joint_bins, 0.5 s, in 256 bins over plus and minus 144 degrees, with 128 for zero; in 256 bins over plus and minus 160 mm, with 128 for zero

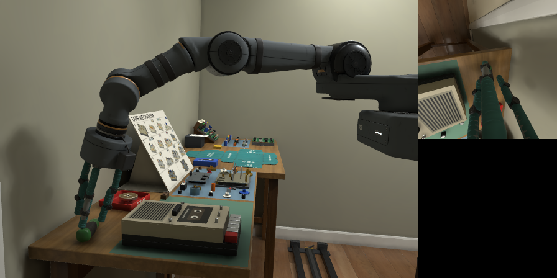R joints 13 -34 81 39 -26 53 -115, 773 138 66, 29 -4 -96, 75 63 20, 49. Torso joints 846. Base. Camera 399 845 350, 14 -98 -13, -99 -15 3

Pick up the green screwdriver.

121 137 134 121 130 128 124 98 128 128 128 128
